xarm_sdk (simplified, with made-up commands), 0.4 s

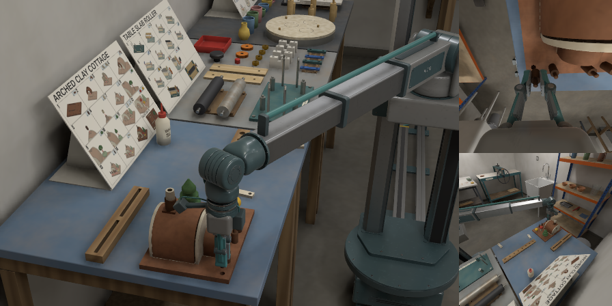R 973 -438 58, 0 0 -100, -100 -3 0, 15. Base. Camera 1973 -141 942, -83 -23 -51, -27 96 0
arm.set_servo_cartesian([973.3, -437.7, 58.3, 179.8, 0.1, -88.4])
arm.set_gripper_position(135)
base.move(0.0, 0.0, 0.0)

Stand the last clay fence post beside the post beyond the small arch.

arm.set_servo_cartesian([976.4, -436.8, 50.9, 179.6, -1.5, -88.4])
arm.set_gripper_position(2)
